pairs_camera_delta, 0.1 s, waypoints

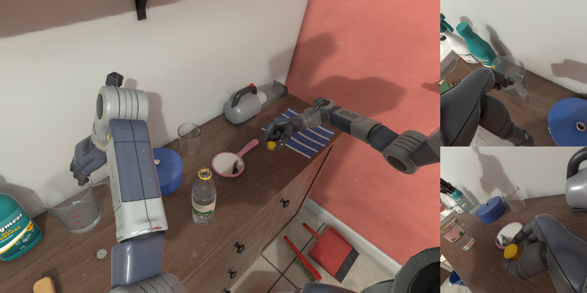R 173 -5 893, -48 83 -28, -86 -40 31, 14, tips 15 25 124, 15 64 126, 7 45 62, -10 43 56, -22 41 51. L -256 39 612, 8 44 90, 98 -21 2, 96, tips 15 12 123, 21 -101 126, 4 -106 125, -13 -107 122, -28 -105 102. Camera 696, 7 -71 -70

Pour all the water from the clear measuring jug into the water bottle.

R: position x=+0 y=+0 z=-1 grip=-13 thumb thumb_x=+2 thumb_y=+18 thumb_z=-5 index index_x=+3 index_y=-18 index_z=-6 middle middle_x=+0 middle_y=+0 middle_z=+0 ring ring_x=+0 ring_y=+0 ring_z=+0 little little_x=+1 little_y=+0 little_z=+0 | L: position x=-42 y=-3 z=+10 rotation rx=-13.1 ry=-9.9 rz=-4.1 thumb thumb_x=+0 thumb_y=+1 thumb_z=+0 index index_x=+0 index_y=-4 index_z=-2 middle middle_x=+0 middle_y=+0 middle_z=+0 ring ring_x=+0 ring_y=+0 ring_z=+0 little little_x=-1 little_y=-1 little_z=+0
